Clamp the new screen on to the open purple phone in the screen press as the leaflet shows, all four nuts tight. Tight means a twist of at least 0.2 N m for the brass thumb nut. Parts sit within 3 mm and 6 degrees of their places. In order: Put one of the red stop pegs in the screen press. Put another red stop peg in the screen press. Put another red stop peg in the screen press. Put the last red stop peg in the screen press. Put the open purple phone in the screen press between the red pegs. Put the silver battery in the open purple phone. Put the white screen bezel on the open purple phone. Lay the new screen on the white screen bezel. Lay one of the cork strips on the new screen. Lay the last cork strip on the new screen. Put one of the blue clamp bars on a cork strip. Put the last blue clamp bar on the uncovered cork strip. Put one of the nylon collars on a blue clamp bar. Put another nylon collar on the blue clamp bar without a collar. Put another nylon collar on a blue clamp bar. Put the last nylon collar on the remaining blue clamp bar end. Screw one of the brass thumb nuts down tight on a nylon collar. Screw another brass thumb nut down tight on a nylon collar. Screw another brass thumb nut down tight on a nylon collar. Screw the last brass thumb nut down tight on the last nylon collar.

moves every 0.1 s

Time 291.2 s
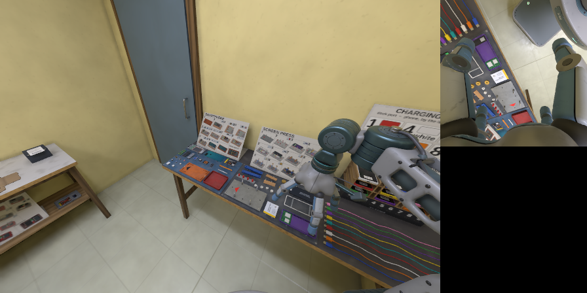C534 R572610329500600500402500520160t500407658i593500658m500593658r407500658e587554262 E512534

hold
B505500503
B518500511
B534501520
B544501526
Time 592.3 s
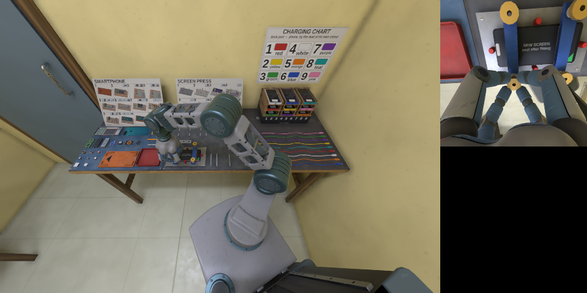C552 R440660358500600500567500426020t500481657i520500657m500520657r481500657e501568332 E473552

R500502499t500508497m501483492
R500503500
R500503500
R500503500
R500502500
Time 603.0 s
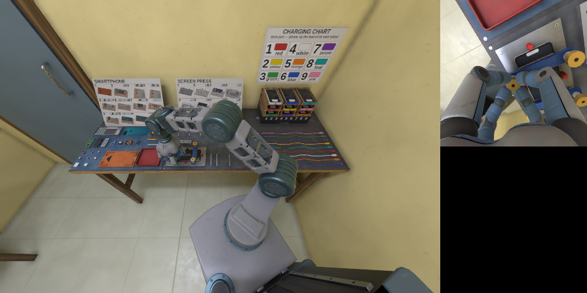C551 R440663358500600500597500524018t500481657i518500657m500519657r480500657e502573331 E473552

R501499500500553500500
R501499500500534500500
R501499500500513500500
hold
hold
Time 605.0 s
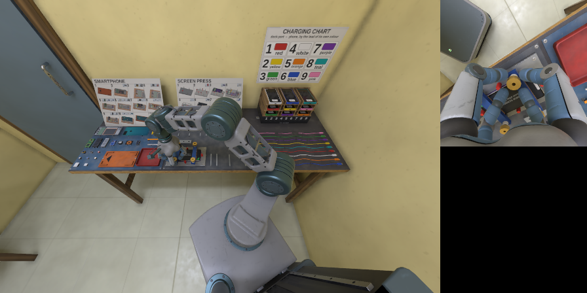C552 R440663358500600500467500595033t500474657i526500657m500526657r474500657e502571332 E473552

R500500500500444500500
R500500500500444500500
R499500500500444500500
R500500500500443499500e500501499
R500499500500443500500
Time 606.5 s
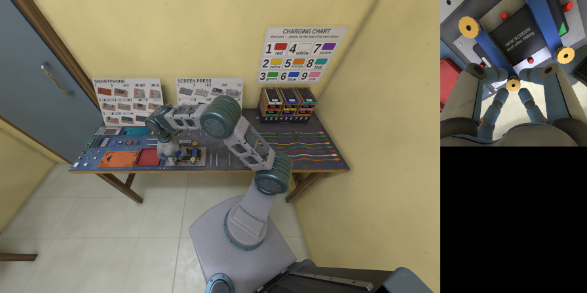C552 R440662358500600500531500405033t500474657i526500657m500526657r474500657e501570332 E473552

R500500500500444500500
R500500500500447501500
R500500500500467501500
R500500500500488500500
hold
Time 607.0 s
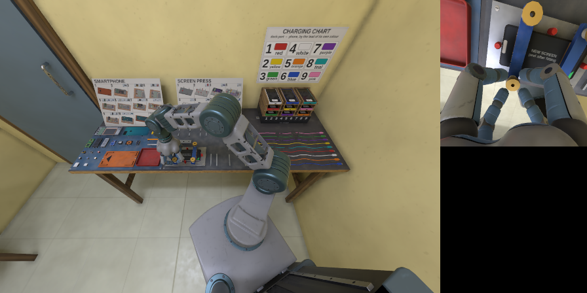C552 R440663358500600500586500449033t500474657i526500657m500526657r474500657e501569333 E473552

hold
R501499500500501500500t500504500i495500500m500496500r505500500
R500499500500503500500e503504498
R500500500500510500500i495500500m500496500r505500500e503504498
R500500500500520500500t500504500i495500500m500496500r505500500
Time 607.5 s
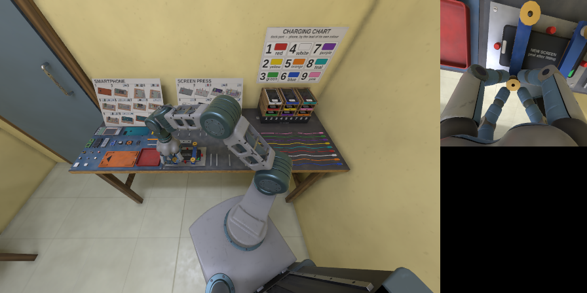C552 R440663358500600500584500446027t500477657i523500658m500523657r477500658e501570332 E473552

R500501500500535500500i495500500m500496501r500500499
R500501500500548500500t500504500i495500500m500496500r500500499
R500500500501555500500t500499500i499500499m500499499r502500499
R500500500500557500500t500504498i493500496m500493496r510500497e502502499
R500500500500557500500t500508496i486500493m500486493r516500493
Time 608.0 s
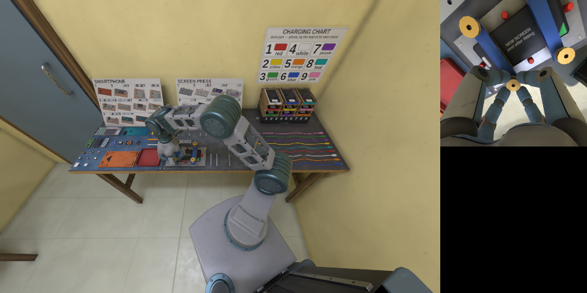C551 R440663358500600500511500401022t500480657i519500658m500520657r479500657e501570332 E473552

R500500501500556500500t500511494i481500490m500481490r519500491
R500499501500556499500t500510495
R500499501500557500500e500503500
R500499501500557500500
R500499501500557500500
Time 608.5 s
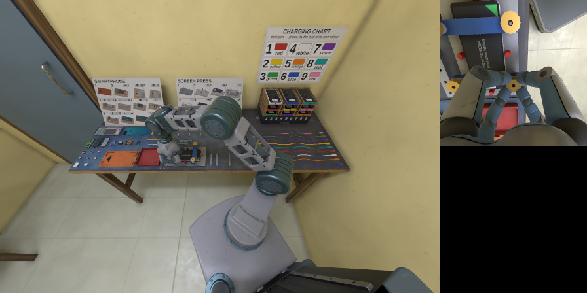C551 R440663358500600500420500440019t500481656i518500657m500519657r481500657e501570332 E473552

R500499501500557500500
R500499501500557500500e502504499
R500499501500556500500
R500499501500556500500
R500499502500557500500
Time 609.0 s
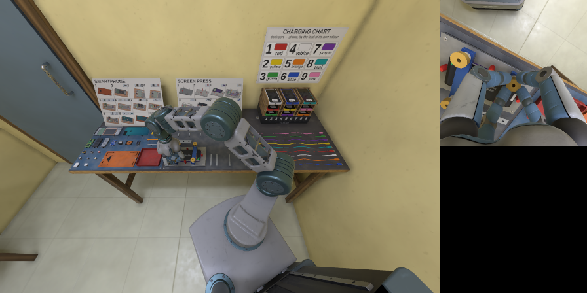C551 R440663358500600500404500528019t500481656i518500657m500519657r481500657e501571332 E473552

R501499502500557500500
R501499501500557500500e501502500
R501499501500557500500
R501499501500557500500
R501499501500557500500e501501500
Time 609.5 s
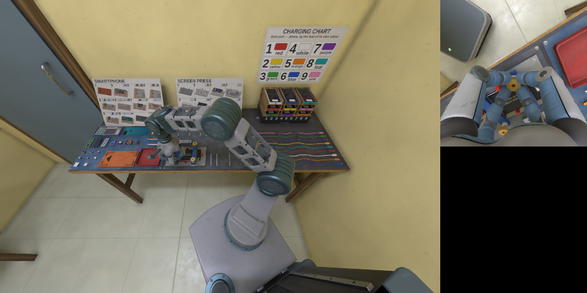C552 R440663358500600500476500597019t500481656i518500657m500519657r481500657e502571332 E473552

R501499501500557500500
R501499501500556500500
R501499501500556500500e502503499
R502499501500557500500
R502499501500557500500
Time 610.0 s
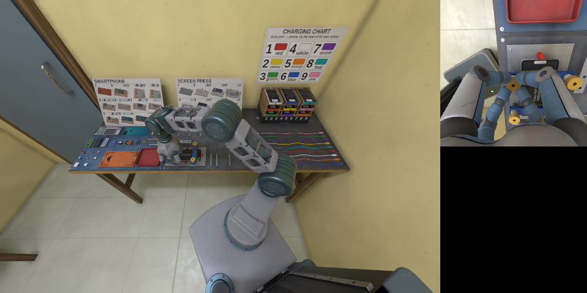C551 R440663358500600500579500562019t500481656i518500657m500519657r481500657e502573331 E473552

R501499501500557500500
R501499500500557500500e501503499
R501499500500553500500
R501499500500533499500
R501499500500512499500
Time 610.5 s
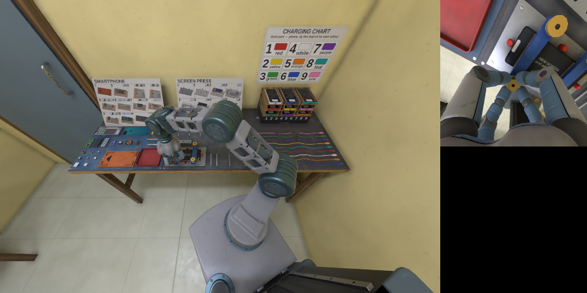C552 R440663358500600500598500479019t500481656i518500657m500519657r480500657e502573331 E473552

hold
Rt500506498i487500494m500488495r512500495
Rt500505498i490500495m500490496r510500496
R501499500500499500500t500502499i496500498m500497498r504500498
R501499500500497500500t500499500i501500500m500501500r499500500
R501500500500490500500t500497500i503500500m500503500r497500500
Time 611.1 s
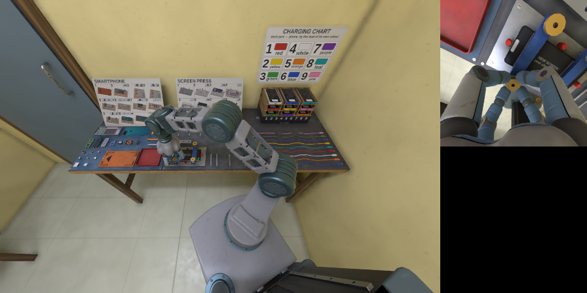C552 R440663358500600500597500476021t500480657i519500657m500520657r479500658e502573331 E473552

R501500500500481500500t500496500i504500500m500504500r496500500
R500500500500465500500t500497499r497500499
R499500500500451500500e500502499
R500500500500445500500t500499500i504500500m500503500r498500500
R500500500500444500500t500499501
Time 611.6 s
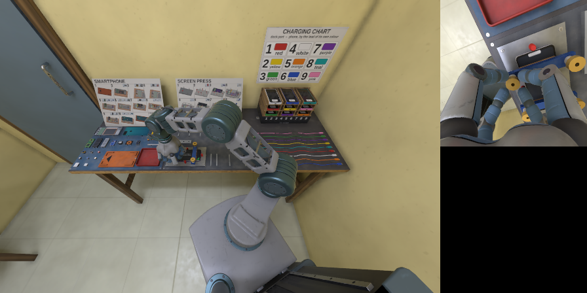C551 R440663358500600500585500552030t500475656i524500657m500525657r475500657e502573331 E473552

R500500500500443501500t500498501
R500500500500443500500r499500500
R500499500500444500500e500499500
R499500500500444500500
R500500500499444500500
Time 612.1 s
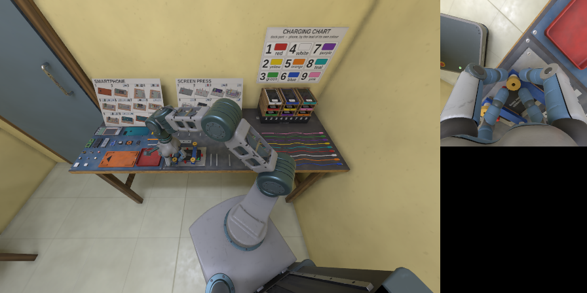C552 R440663358500600500498500600033t500474657i526500657m500526657r474500657e502572331 E473552

R500499500500443500500e500500500
R500500500500443500500
R500500499500444500500
R500500500500444500500
R500500500500443500500e500500500
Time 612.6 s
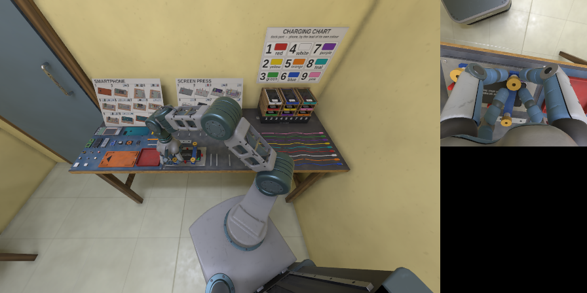C552 R440663358500600500413500549033t500474657i526500657m500526657r474500657e502571332 E473552

R501500500500444500500
R500500500500444500500
R500500500500444500500
R500500500500443500500e499502500
R500500500500443500500
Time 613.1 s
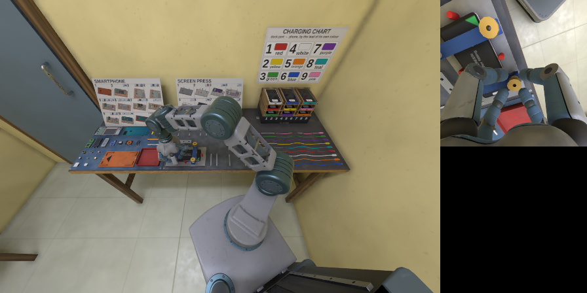C552 R440663358500600499414499449033t500474657i526500657m500526657r474500657e502571332 E473552

R500500500501444500500
R500500500501444500500
R500499500500444500500
R500499500500444500500e499502500
R500500500500443500500
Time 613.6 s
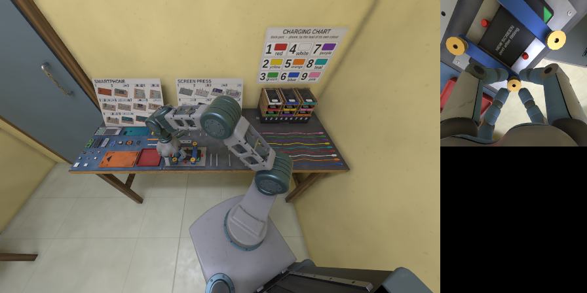C552 R440663358500600500500500400033t500474657i526500657m500526657r474500657e501570332 E473552

R500500499500443500500
R499500500500444500500
R500500500500444500500
R501500500500447500500e501501499
R500500500500467501500
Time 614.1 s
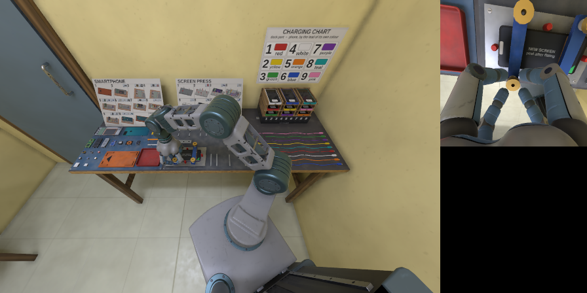C552 R440663358500600500583500444033t500474657i526500657m500526657r474500657e501569332 E473552

R500500500500488501500
R500500500500498500500
hold
Rt500504500i495500500m500496500r504500500
R500500500500502500500
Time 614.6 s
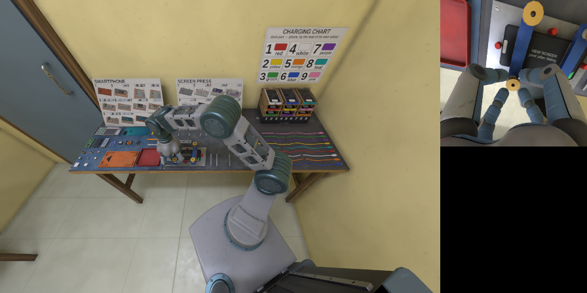C552 R440663358500600500586500448030t500476657i524500658m500524657r475500657e501570332 E473552

R500500500500504500500t500504500i495500500m500496500r504500500
R500500500500510500500t500504500i495500500m500495500r505500500
R500500500500519500500t500504500i495500500
R500500500500534500500t500499500i498500500m500498500r499500500
R500500500500548500500t500503498i493500497m500494497r507500497
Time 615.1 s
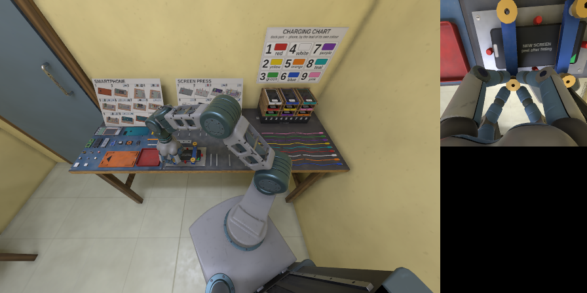C552 R440663358500600500559500419023t500479657i520500658m500521658r478500658e501569332 E473552

R500500500500555500500t500508496i487500493m500487493r514500493e502502499
R500500500500557500500t500511494i482500490m500483490r519500490
R500499501500557500500t500510495r517500491
R500499501500556499500i484500491m500484492
R500499501500556499500e501504499
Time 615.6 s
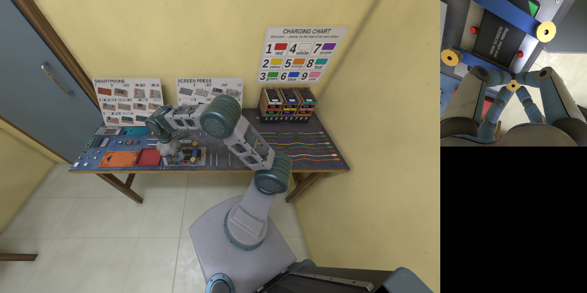C552 R440663358500600500461500408019t500481656i518500657m500519656r480500657e501569332 E473552

R500499501500557500500
R500499501501557500500
R500499501500557500500
R500499501500557500500
R500499502500557500500e501504500
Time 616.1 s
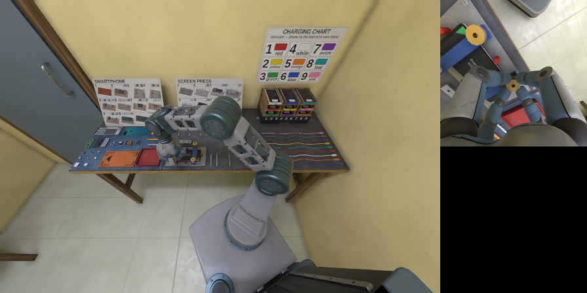C552 R440663358500600500401500488019t500481656i518500657m500519656r480500657e501570332 E473552

R500499502500557500500
R501499502500557500500
R501499502500557500500
R501499502500557500500
R501499501500557500500e502503499
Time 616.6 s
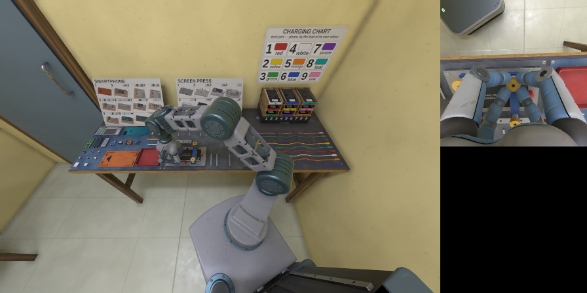C552 R440663358500600500439500579019t500481656i518500657m500519656r480500657e501571332 E473552

R501499501500556500500
R502499501500556500500
R502499501500557500500
R502499501500557500500e501502500
R502499501500557500500
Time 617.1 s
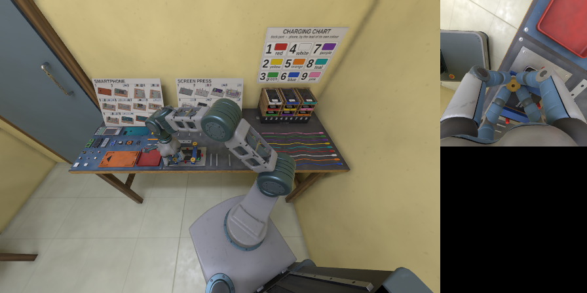C552 R440663358500600500538500593019t500481656i518500657m500519656r480500657e502572331 E473552

R502499501500557500500
R502499501500557500500e500503500
R501499500500557500500
R501499500500557500500
R501499500500556500500
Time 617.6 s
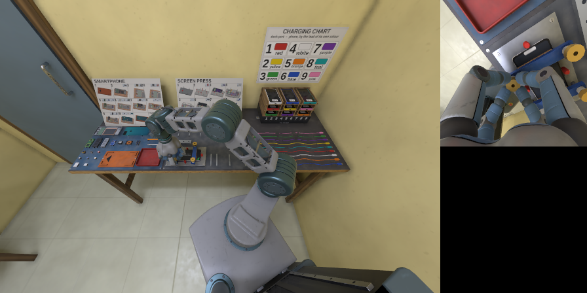C552 R440663358500600500599500514019t500481656i518500657m500519656r480500657e502573331 E473552

R501499500500552500500e501503499
R501499500500534500500
hold
hold
hold
hold
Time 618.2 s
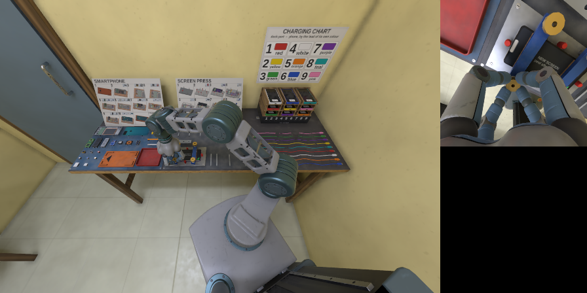C552 R440663358500600500597500474019t500481656i518500657m500519656r480500657e502573331 E473552

R500499500500499500500t500507497i488501494m501488494r513501494
R500499500500497500500t500502499i496500498m500496498r504500498
R500499500500490500500t500499500i501500500m500501500r499500500
R501499500500481500500t500497500i503500500m500503500r497500500
R501499500500465500500t500496500i504500500m500504500r497500500
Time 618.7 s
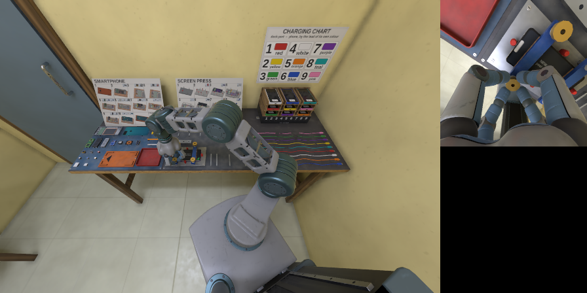C552 R440663358500600500600500495024t500478656i520500657m500521657r478500657e502573331 E473552

R500500500500451500500m500503500
R500500500500445500500e499502500
R500500500500444500500
R500500500500444500500i503500500m500502500r499500500
R500500500500444500500t500499500r498500500
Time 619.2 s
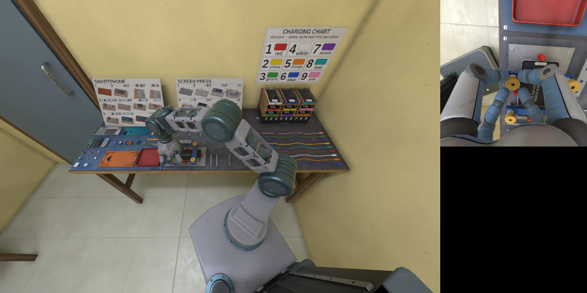C552 R440663358500600500557500582029t500476656i524500657m500524657r476500657e502573331 E473552

R500500500500443500500t500498501i503500500m500502500
R500499500500443500500e500500500
R500500500500444500500m500501501
R500500500500444500500
R500500500500444500500
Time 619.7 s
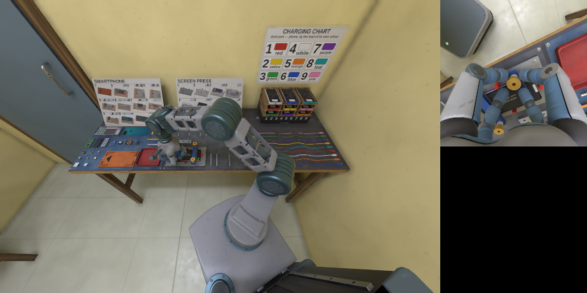C552 R440663358500600500458500591033t500474657i526500657m500526658r474500657e502571332 E473552

R500500500500443499500e498502500
R500500500500443499500
R500500500500444500500
R499500500500444500500
R500500500500444500500
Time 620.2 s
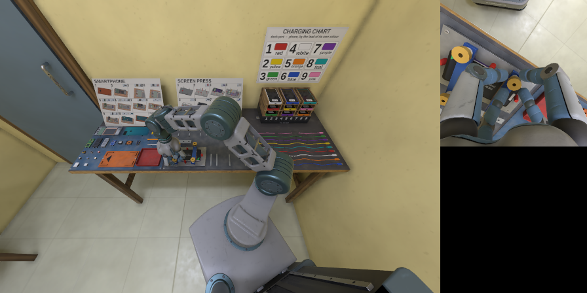C552 R440663358500600500402500520033t500474657i526500657m500526658r474500657e501571332 E473552

R500500500500444500500e500501500
R500500500500443500500
R500500499500443500500
R500499500500444500500
R500500500500444500500e500499500
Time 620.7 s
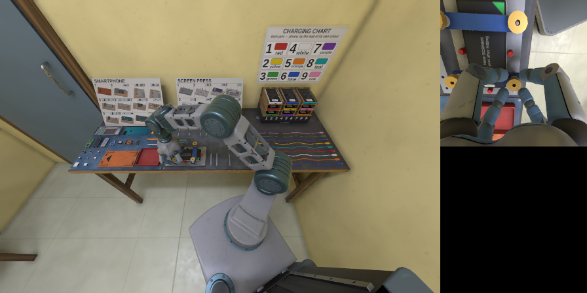C552 R440663358500600500441500419033t500474657i526500657m500526658r474500657e501569332 E473552

R500500500500444500500
R500500500500444500500
R500500500500444500500e501501499
R500500500500443500500
R501500500500443500500
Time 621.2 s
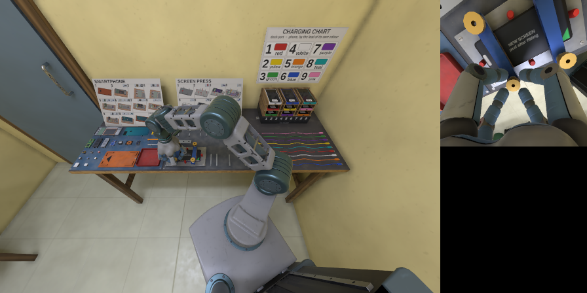C551 R440663358500600500540500408033t500474657i526500657m500526658r474500657e501570332 E473552

R500500500500444500500
R500500500500448500500
R500499500500467501500
R500500500500487501500
R500500500500498500500
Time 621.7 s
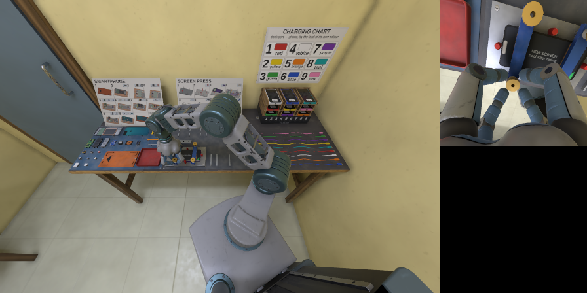C552 R440663358500600500586500448033t500474657i526500657m500526658r474500657e501569333 E473552

hold
hold
R501500500500502500500t500504500i496500500m500494499r504500500
R500500500500506500500e502502499
R500500500500519500500t500504500m500495500r504500500
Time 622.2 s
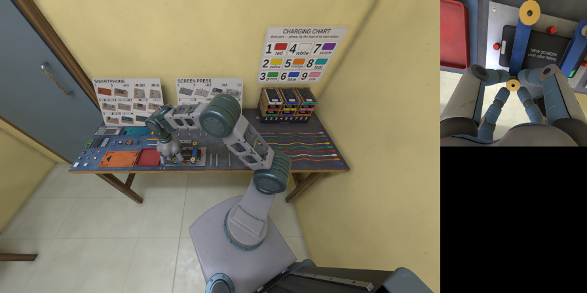C552 R440663358500600500581500442025t500477657i523500657m500522657r477500657e501569333 E473552

R500500500500534500500t500504500i496500500m500496500r504500500
R500500500500546500500t500504500i496500500m500501500r502500500
R500500500500553500500t500505500r499500500e501503499
R500500500500556500500t500499500i496500501
R501500500500556500500t500503498i495500498m500492497r506500497
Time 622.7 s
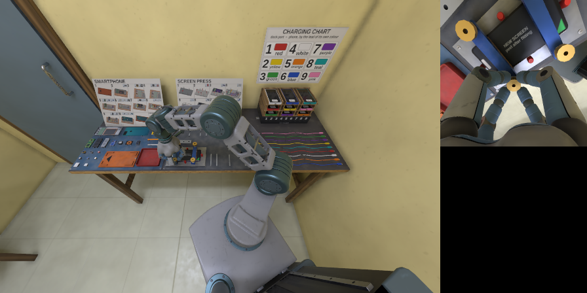C551 R440663358499600500515500401023t500480658i520500658m500523657r477500658e501570332 E473552

R500500500500556499500t500510494i485500492m500482492r517500492
R500500500500557499500t500517491i477500486m500474487r526500487e501502499
R500500500500557500500t500517491i475500485m500474486r527500486
R500499500500557500500r525500486
R500499501500557500500i476500485e500503500
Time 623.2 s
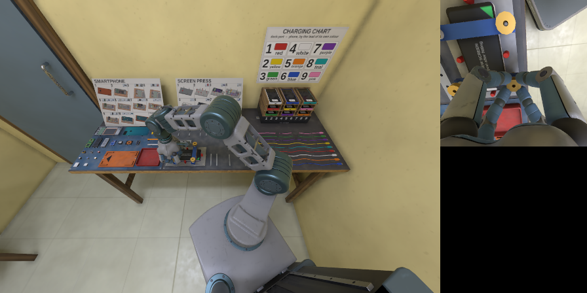C552 R440663358500600500423500437018t500482656i518500657m500520657r480500657e501570332 E473552

R500499501500557500500
R500499501500557500500m500475485
R500499501500556500500
R500499501500556500500e502503499
R500499501500557500500
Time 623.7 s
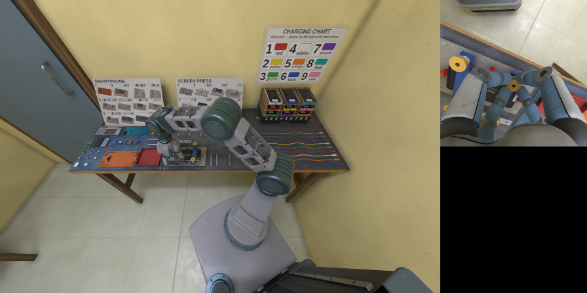C551 R440663358500600500410500544018t500482656i518500657m500520657r481500657e502571332 E473552

R500499502500557500500
R500499502500557500500
R501499502500557500500e501504500
R501499502500555500500
R501499502500543500500
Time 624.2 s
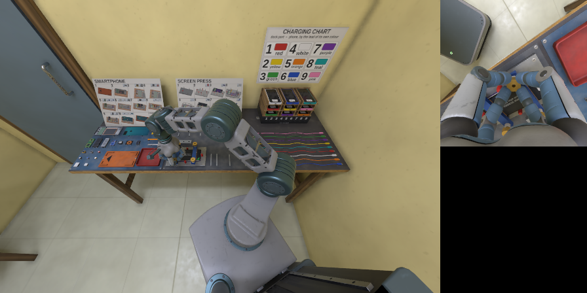C551 R440664358500600500489500599018t500482656i518500657m500519657r481500657e502572331 E473552

R501499502500530500500
R501499502500523500500
R501499502500522500500
R501499502500522500500i475499484m501475486r524499486
R502499501500522500500
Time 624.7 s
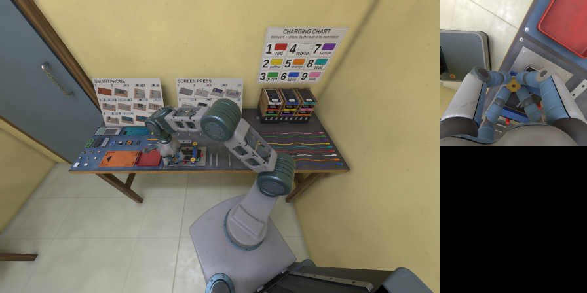C551 R440664358500600500532500595018t500482656i518500657m500519657r480500657e501572332 E473552

R502499501500522500500
R502499501500522500500
R502499501500522500500e502504499
R502499501500522500500i475499484m501475486r524499486
R502499501500522500500i475499484m501475486r525499486
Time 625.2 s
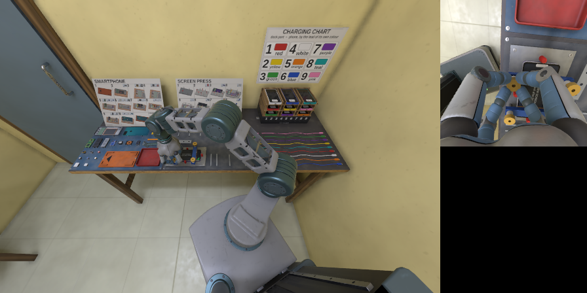C551 R440664358500600500563500578018t500482656i518500657m500520657r480500657e502573331 E473552

R502499501500522500500i475499484m501475485r524499486
R502499501500522500500t500515492i475499484m501475485r525499486
R502499501500521500500i475499484m501475485r525498486
R502499501500516499500i475499484m501475485r525498486
R502499501500511499500i475498484m502475485r525498485
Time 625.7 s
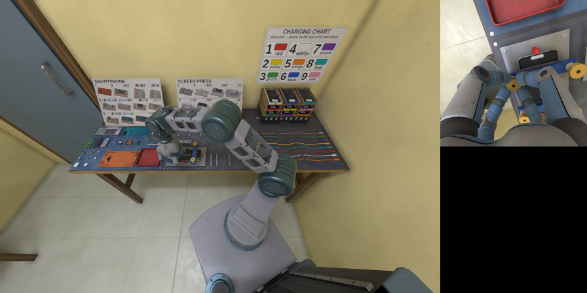C552 R440664358500600500587500549019t500482656i518500657m500520657r480500657e502573331 E473552

R502499501500509500500i475498484m502475485r525498485
R501500500500499500500i475498484m502475485r525498485
Ri475498484m502475485r525498485
Ri475498484m502475485r525498485
Ri475498485m502475486r525498486
Ri475498485m502475486r525498486
Rt500513494i478498487m502478488r522498488
Rt500506498i491499496m501491496r509499496
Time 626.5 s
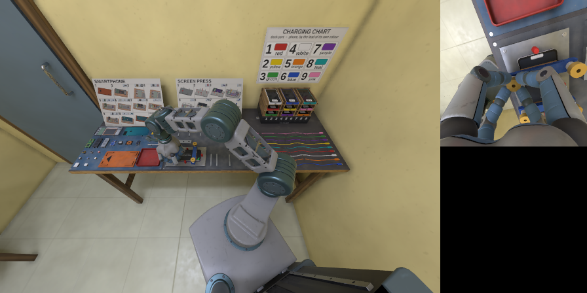C552 R440664358500600500587500549019t500481657i518500657m500520657r480500657e502573332 E473552

Rt500499500i501500500m500501500r499500500
Rt500497500i503500500m500503500r497500500
R500500500t500496500i504500500m500504500r496500500
R500500500t500493500i507500500m500507500r494500500
Rt500493500i507500500m500505500
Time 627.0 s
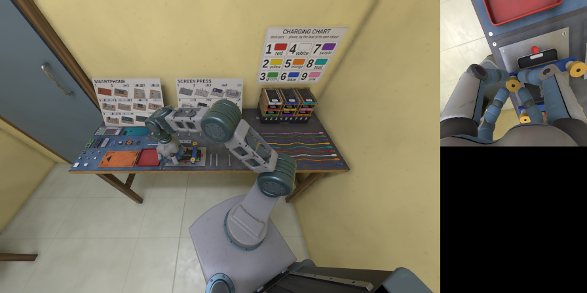C552 R440664358500600500587500549029t500476657i523500657m500524657r475500657e501573332 E473552

Rt500496500i505500500
hold
hold
R500499500
R500493500
R500485500
